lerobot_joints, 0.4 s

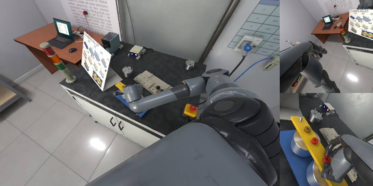R joints 35 60 -74 125 15 -95 120, 474 -195 94, 3 -1 -100, 75 -66 3, 6, tips 16 30 107, 25 60 109, 6 45 64, -13 42 57. L joints -1 92 48 120 97 -98 32, 429 392 552, 0 0 -100, -100 0 0, 96, tips 17 13 122, 29 -106 123, 6 -107 125, -18 -107 121. Torso joints 809. Base. Head -28 54. Camera 114 -35 673, 51 -28 -81, -48 -88 0
{"right_j1.pos": 35.3, "right_j2.pos": 59.5, "right_j3.pos": -73.5, "right_j4.pos": 125.5, "right_j5.pos": 15.3, "right_j6.pos": -94.6, "right_j7.pos": 119.6, "right_grip.pos": 6, "right_thumb_x.pos": 16.4, "right_thumb_y.pos": 29.7, "right_thumb_z.pos": 107.2, "right_index_x.pos": 25.1, "right_index_y.pos": 59.7, "right_index_z.pos": 109.3, "right_middle_x.pos": 5.6, "right_middle_y.pos": 45.0, "right_middle_z.pos": 63.7, "right_ring_x.pos": -13.5, "right_ring_y.pos": 42.1, "right_ring_z.pos": 56.6, "left_j1.pos": -0.6, "left_j2.pos": 92.2, "left_j3.pos": 48.1, "left_j4.pos": 120.4, "left_j5.pos": 96.9, "left_j6.pos": -98.1, "left_j7.pos": 32.2, "left_grip.pos": 100, "left_thumb_x.pos": 16.9, "left_thumb_y.pos": 12.7, "left_thumb_z.pos": 121.9, "left_index_x.pos": 29.1, "left_index_y.pos": -106.0, "left_index_z.pos": 123.5, "left_middle_x.pos": 5.6, "left_middle_y.pos": -106.9, "left_middle_z.pos": 124.6, "left_ring_x.pos": -18.0, "left_ring_y.pos": -107.0, "left_ring_z.pos": 121.0, "t1.pos": 808.6, "forward.pos": 0.0, "left.pos": 0.0, "turn_left.pos": 0.0, "pan.pos": -28.4, "tilt.pos": 54.3}

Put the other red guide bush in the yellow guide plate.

{"right_j1.pos": 35.5, "right_j2.pos": 60.3, "right_j3.pos": -72.5, "right_j4.pos": 126.9, "right_j5.pos": 16.3, "right_j6.pos": -95.5, "right_j7.pos": 119.1, "right_grip.pos": 12, "right_thumb_x.pos": 16.3, "right_thumb_y.pos": 25.6, "right_thumb_z.pos": 107.4, "right_index_x.pos": 25.2, "right_index_y.pos": 64.2, "right_index_z.pos": 109.7, "right_middle_x.pos": 5.6, "right_middle_y.pos": 44.4, "right_middle_z.pos": 64.3, "right_ring_x.pos": -13.3, "right_ring_y.pos": 41.7, "right_ring_z.pos": 56.7, "left_j1.pos": -0.6, "left_j2.pos": 92.1, "left_j3.pos": 48.2, "left_j4.pos": 120.4, "left_j5.pos": 96.9, "left_j6.pos": -98.2, "left_j7.pos": 32.2, "left_grip.pos": 100, "left_thumb_x.pos": 16.9, "left_thumb_y.pos": 12.7, "left_thumb_z.pos": 121.9, "left_index_x.pos": 29.1, "left_index_y.pos": -106.0, "left_index_z.pos": 123.5, "left_middle_x.pos": 5.6, "left_middle_y.pos": -106.9, "left_middle_z.pos": 124.6, "left_ring_x.pos": -18.0, "left_ring_y.pos": -107.0, "left_ring_z.pos": 121.0, "t1.pos": 808.5, "forward.pos": 0.0, "left.pos": 0.0, "turn_left.pos": 0.0, "pan.pos": -28.4, "tilt.pos": 54.3}
